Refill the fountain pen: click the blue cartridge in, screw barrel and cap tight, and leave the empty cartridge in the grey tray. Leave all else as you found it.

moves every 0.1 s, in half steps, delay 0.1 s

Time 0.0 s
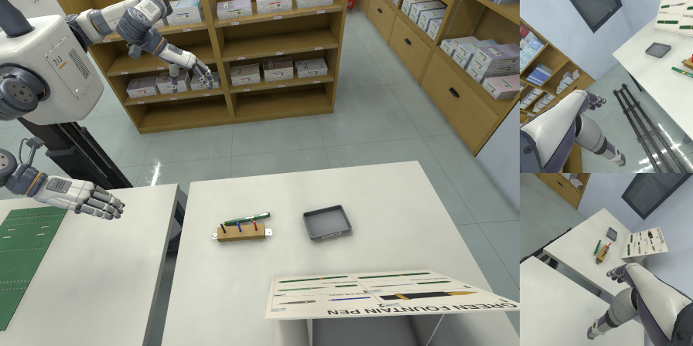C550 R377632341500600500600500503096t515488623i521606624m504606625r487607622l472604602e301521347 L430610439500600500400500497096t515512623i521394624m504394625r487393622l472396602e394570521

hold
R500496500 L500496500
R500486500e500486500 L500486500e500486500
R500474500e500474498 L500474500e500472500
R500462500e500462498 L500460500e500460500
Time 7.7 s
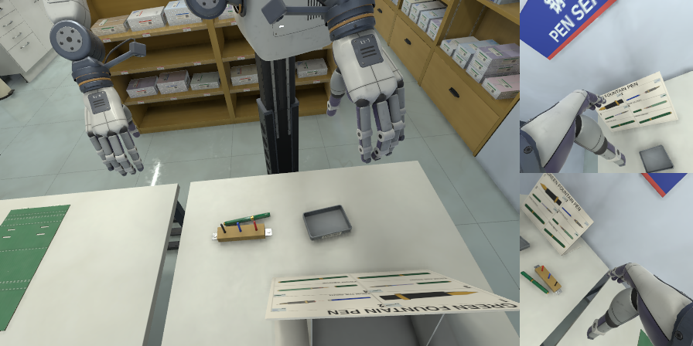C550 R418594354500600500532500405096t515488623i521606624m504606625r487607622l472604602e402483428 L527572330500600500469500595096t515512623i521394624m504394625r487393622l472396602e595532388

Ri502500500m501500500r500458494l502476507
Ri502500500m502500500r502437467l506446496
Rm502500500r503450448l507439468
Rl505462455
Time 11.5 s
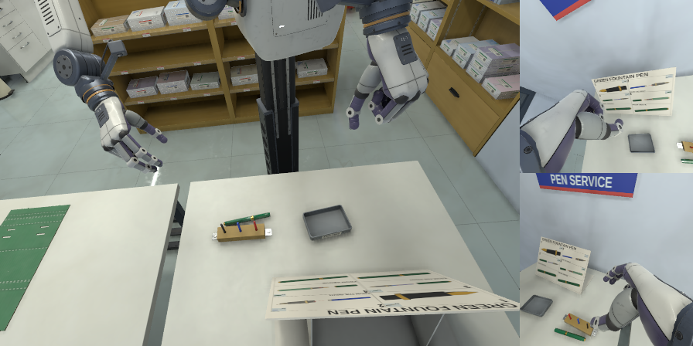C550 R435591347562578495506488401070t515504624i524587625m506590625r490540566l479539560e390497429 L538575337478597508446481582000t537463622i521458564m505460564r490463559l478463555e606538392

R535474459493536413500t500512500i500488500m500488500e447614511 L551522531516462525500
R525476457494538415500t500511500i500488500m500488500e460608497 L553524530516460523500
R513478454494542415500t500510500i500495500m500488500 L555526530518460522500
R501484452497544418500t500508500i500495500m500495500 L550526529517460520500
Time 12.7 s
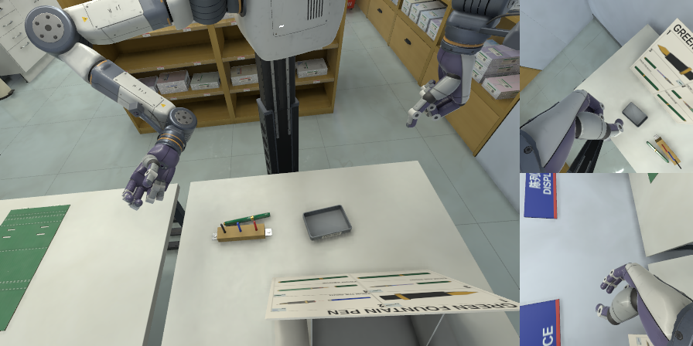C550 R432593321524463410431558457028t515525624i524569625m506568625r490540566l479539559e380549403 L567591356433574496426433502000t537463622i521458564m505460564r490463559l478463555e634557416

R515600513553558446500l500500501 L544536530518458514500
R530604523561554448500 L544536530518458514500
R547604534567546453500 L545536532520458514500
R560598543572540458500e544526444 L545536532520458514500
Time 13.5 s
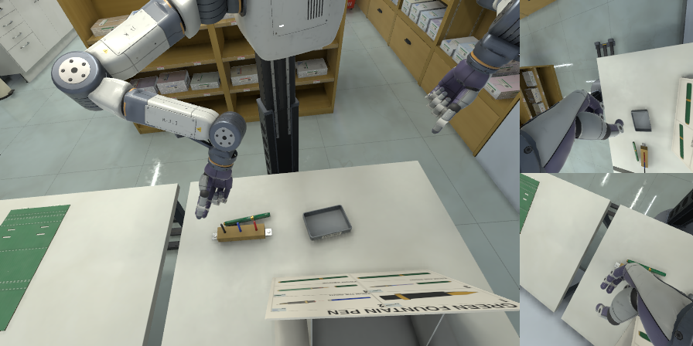C550 R449635336468558425482574565028t515526624i524569625m506568625r490540566l479539560e398564377 L586607368430565470458429444000t537464622i521458564m505460564r490463559l478463555e645565439

R595530570585496467500 L542538531521458511500
R598520571587490467500 L542540531521458511500
R590510567583484468500 L542540529521458509500
R576514558573480470500 L540540529521460509500
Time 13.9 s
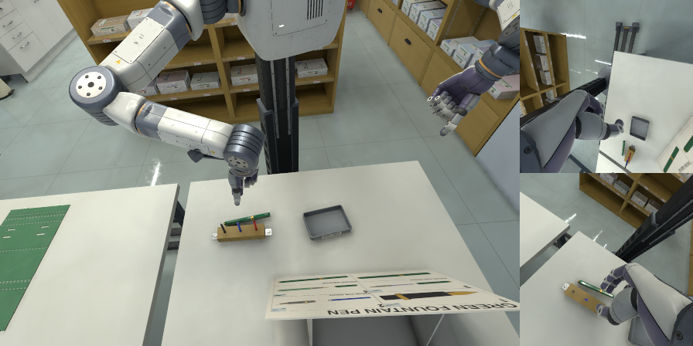C550 R470642353488596474489525596028t515526624i524569625m506568625r490540566l479539560e408569369 L595615374435564459485436424000t537464622i521458564m505460564r490463559l478463555e648566451

R545554534545486481500 L540540529523460511500
R518600514 L541542531523458511500
R500622502e532548503 L540540529523458509500
R498614500 L537538526520462507500
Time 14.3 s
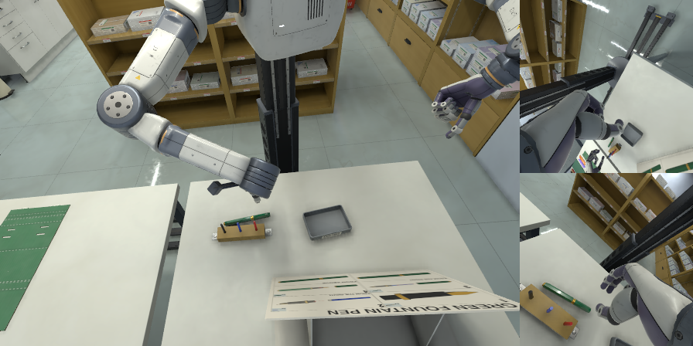C550 R479656360500600500482500598028t515526624i524569625m506568625r490540566l479539560e417579366 L604624380444567451514450415000t537464622i521458564m505460564r490463559l478463555e649566459

R498574500 L523524517514476505500
R500526500 L510510506
hold
L498500500500500500500
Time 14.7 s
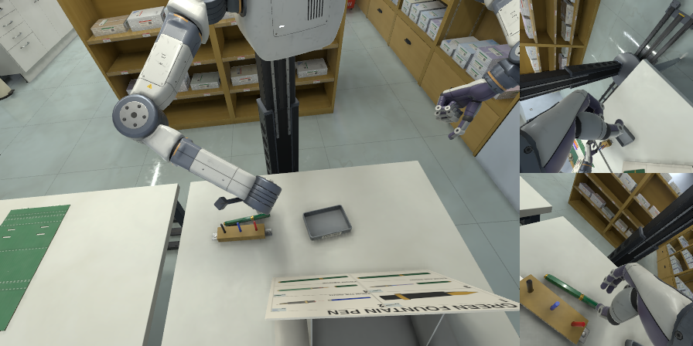C550 R478669360500600500483500598028t515526624i524569625m506568625r490540566l479539560e422585367 L609628383450570449528457414000t537464622i521458564m505460564r490463559l478463555e650566464

hold
hold
R505518503t500502500i500499500m500498500l500500499
R508538506502500500500t501509498i500496499m500495498r500500498l500500498
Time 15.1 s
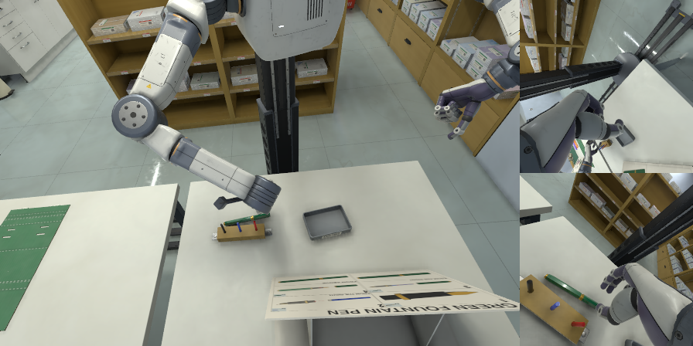C550 R478669360500600499483501598028t515526624i524569625m506568625r490540566l479539560e421585367 L608628383450570449528457414000t537464622i521458564m505460564r490463559l478463555e650566464

R506544507t500504499i500498499m500498499r499500500l500500499
R500542502t501509498i499495499m500495498r500500498l501500498
R500540500t500498501i500501501m500500501r500500501l501500501
R500538500t500504500i500498500m500498500r500500499l500500499
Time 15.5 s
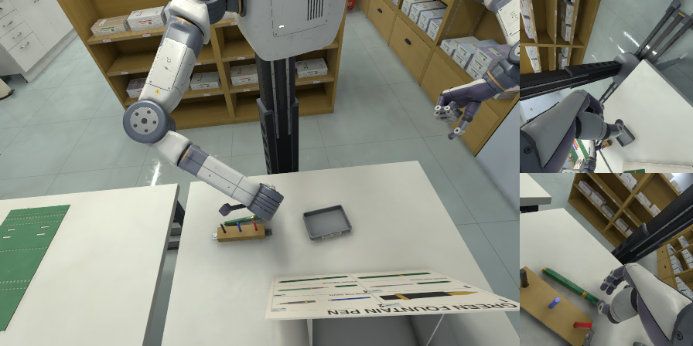C550 R479678361500600501483499598016t516533622i523564624m506563624r490540564l479539558e425589368 L608628383450570449528457414000t537464622i521458564m505460564r490463559l478463555e650566464

R500524500t499493502i501502501m500504502r500500502l500500502
Rl500500501
Rt499493501
Rt500497500i500501500m500501500
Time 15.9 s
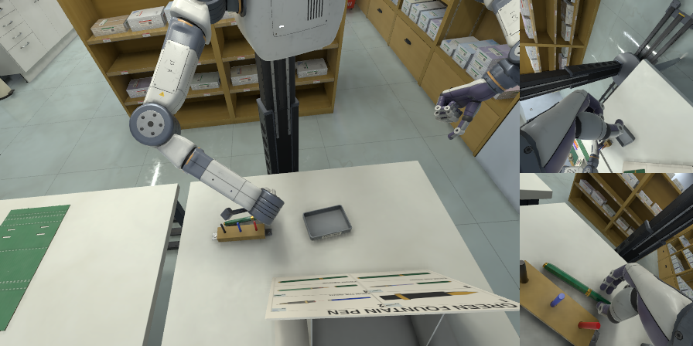C550 R479682361500600501483500598023t515528624i524566625m506567626r490540566l479539560e427592368 L608628383450570449528457414000t537464622i521458564m505460564r490463559l478463555e650566464

R500500500t500499500
R500504500
R500510500
R500512500t500501500
R500512500
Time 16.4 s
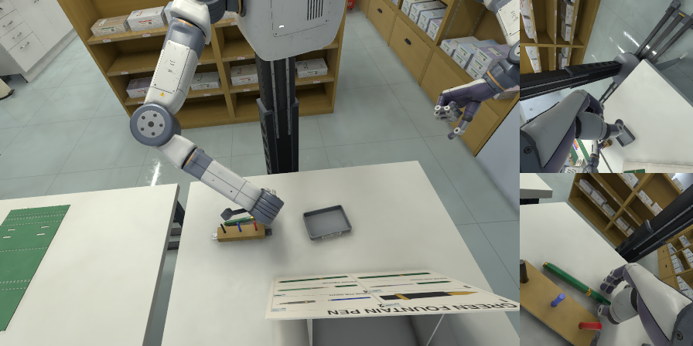C550 R479683361500600500483500598026t515526624i524567625m506567626r490540566l479539560e427592368 L608628383450570449528457414000t537464622i521458564m505460564r490463559l478463555e650566464

R500512500
R500500500
hold
hold
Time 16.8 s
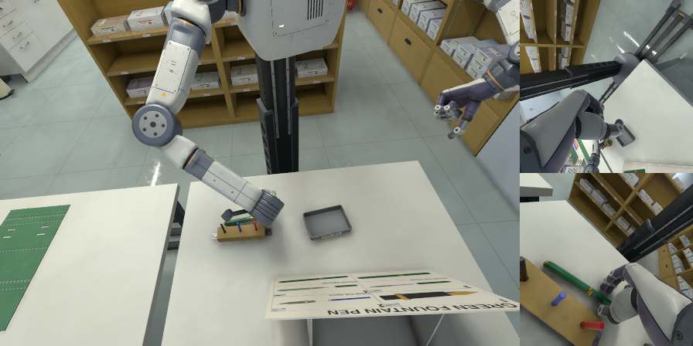C550 R479684361500600500483500598025t515527624i524567625m506567625r490540566l479539560e428593368 L608628383450570449528457414000t537464622i521458564m505460564r490463559l478463555e650566464

R500500500
Rt500499500
hold
Rt500504500i500496500m500495500
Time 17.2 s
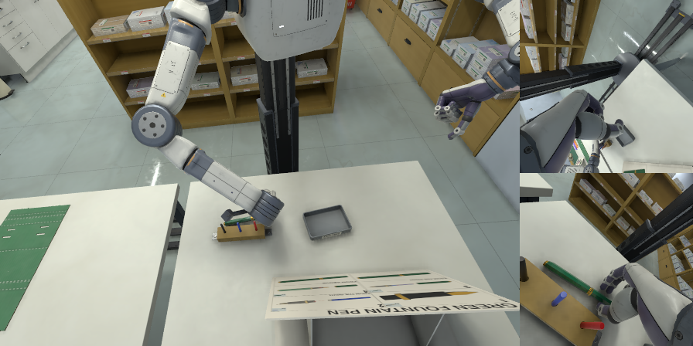C550 R479684361500600500483500598025t515527624i524567625m506567625r490540566l479539560e428593368 L608628383450570449528457414000t537464622i521458564m505460564r490463559l478463555e650566464

Ri500495500
Rt500505500i500495500m500495500
Rt500504500i500495500m500495500
Rt500504500i500495500m500495500
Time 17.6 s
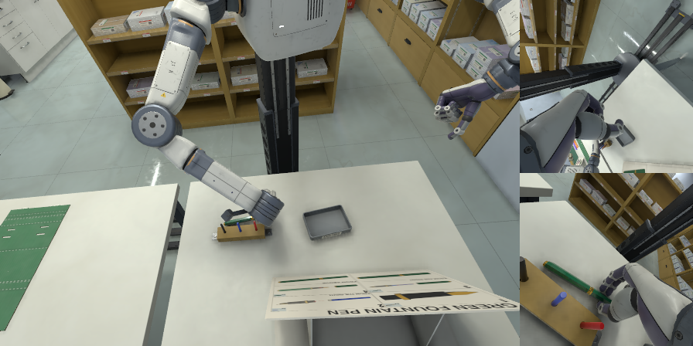C550 R479684361500600500483500598017t515530624i524562625m506562626r490540566l479539560e428593368 L608628383450570449528457414000t537464622i521458564m505460564r490463559l478463555e650566464

Rt500505500i500495500m500494500
Rt500500499m500500499
R500502500t501508498i499497499m500496498r500500499
Rt501516494i498494497m500493496r500500497l500500497
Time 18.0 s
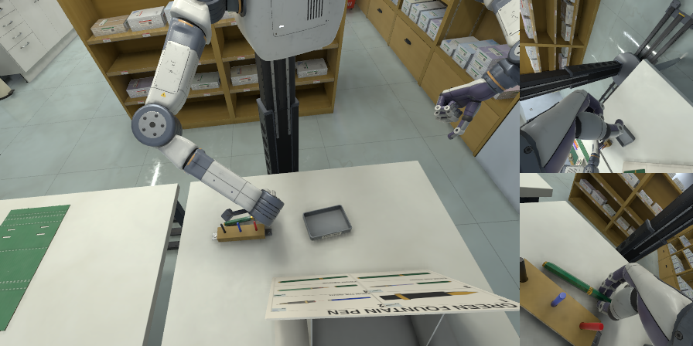C550 R479684361500600500483500598013t515531625i524558626m506559626r490540566l479539560e428593368 L608628383450570449528457414000t537464622i521458564m505460564r490463559l478463555e650566464

R500502500t502522492i498492496m500490495l501500497
Rt502521493m499491496r500500497
R500502500i498491497m499490496r500500497l501501498
Rl501500498
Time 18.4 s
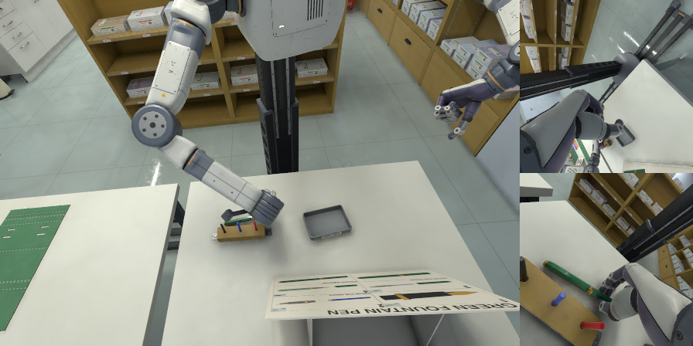C550 R479684361500600500483500598010t515534624i524558625m506558625r490540563l479539557e428593368 L608628383450570449528457414000t537464622i521458564m505460564r490463559l478463555e650566464

Rr500500497l500500498
Rt502519493r500500497l500500498
hold
Rr500501498l500501498
hold
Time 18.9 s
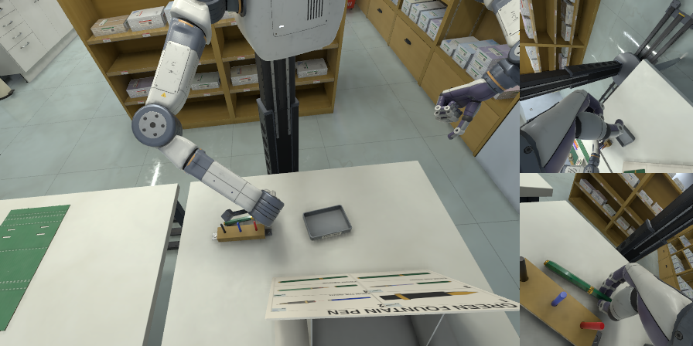C550 R479684361500600500483500598010t515534624i523558625m506558625r490541558l479540553e428593368 L608628383450570449528457414000t537464622i521458564m505460564r490463559l478463555e650566464

hold
R500472500r499501498l500501499
R500444502497502503500
R506424501485510514500
R512424505470518528500i499490496r500502499l500501499
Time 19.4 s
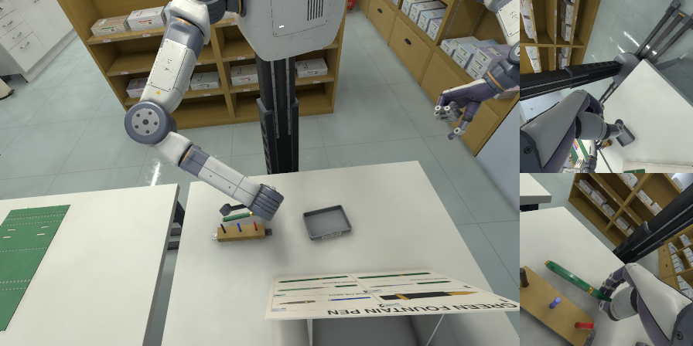C550 R479677361498600498484502599010t515534624i523558625m506558625r490542556l478541552e425590368 L608628383450570449528457414000t537464622i521458564m505460564r490463559l478463555e650566464

R520434507452530538500
R527448510440540539500
R531458509431548531500
R531464507429552519500
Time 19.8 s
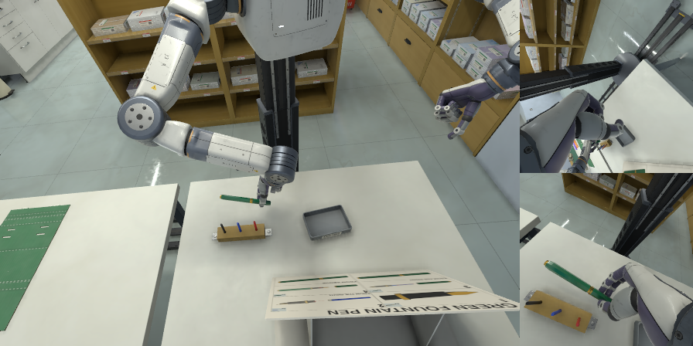C550 R483663361469589466502536593010t515534624i524558625m507558625r490543556l478542551e425586365 L608628383450570449528457414000t537464622i521458564m505460564r490463559l478463555e650566464

R530468505427556505500
R532470505426556493500
R532470505430556482500
R534470504433558469500
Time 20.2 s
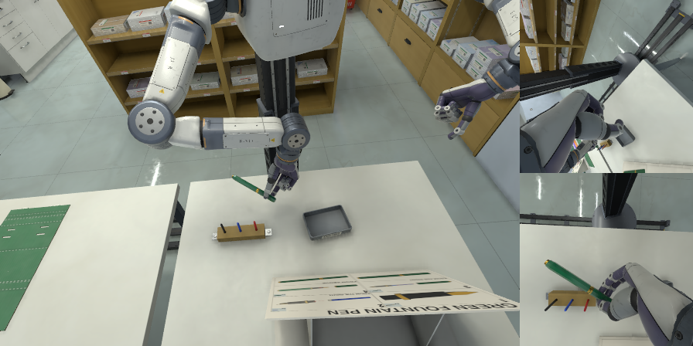C550 R488655361449563442532577556010t515534624i524558625m507558625r490543556l478542551e429588365 L608628383450570449528457414000t537464622i521458564m505460564r490463559l478463555e650566464

R535472502436556458500
R535472500441554453500
R535472500447552445500e497526521
R537472499452548438500
